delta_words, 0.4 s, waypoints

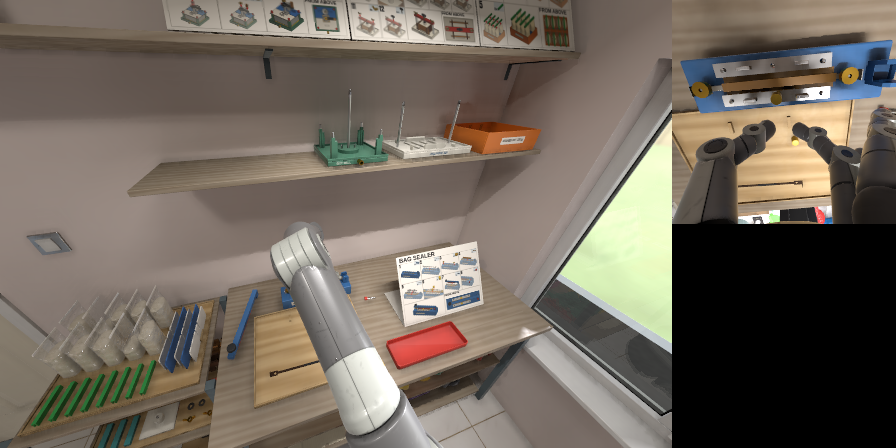R -91 758 694, 2 100 1, 99 -2 15, 22, tips 0 -24 175, 30 115 165, 0 22 178, -30 111 167. Base. Camera 886, 0 53 85, 100 0 0

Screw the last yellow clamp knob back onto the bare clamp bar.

R right 38 down 15 near 67 tipnear 1 ccw 21 tipleft 1 open 1t500499500i500505496m500501500r500513490 B500500500
